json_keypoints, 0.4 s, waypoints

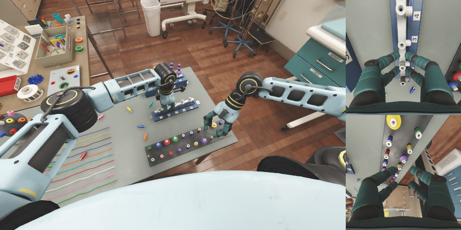R 300 -213 116, -24 36 -90, -84 -54 0, 26, tips 19 -21 131, 19 21 131, -19 21 131, -19 -21 131. L 483 -47 50, 0 0 -100, -98 -18 0, 8, tips 19 10 130, 19 -14 131, -19 -13 130, -19 11 130. Base. Head -10 60. Camera 119 -13 609, 49 -8 -87, -17 -99 0
{"right": {"points": [328.8, -256.5, 224.4, 319.1, -200.4, 116.3, 280.5, -225.4, 116.5], "thumb": [18.6, -21.2, 131.1], "index": [18.6, 21.0, 130.8], "middle": [-18.6, 21.0, 130.8], "ring": [-18.6, -21.0, 130.8]}, "left": {"points": [483.1, -47.0, 169.8, 469.4, -49.2, 49.8, 496.9, -44.1, 49.8], "thumb": [18.8, 10.1, 130.3], "index": [18.6, -14.1, 130.7], "middle": [-18.6, -13.4, 130.3], "ring": [-18.6, 11.2, 130.3]}, "base": [0.0, 0.0, 0.000], "head": [-0.173, 1.050]}

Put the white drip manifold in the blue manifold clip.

{"right": {"points": [329.3, -256.3, 224.6, 320.1, -200.3, 116.3, 281.1, -225.6, 116.5], "thumb": [18.6, -21.4, 131.1], "index": [18.6, 21.4, 130.9], "middle": [-18.6, 21.4, 130.9], "ring": [-18.6, -21.4, 130.9]}, "left": {"points": [481.2, -49.5, 160.5, 472.7, -48.8, 40.4, 492.5, -45.6, 40.7], "thumb": [18.5, -4.3, 123.3], "index": [18.6, 10.0, 118.6], "middle": [-18.6, 6.7, 120.3], "ring": [-18.6, -5.3, 123.0]}, "base": [0.2, 0.2, 0.000]}
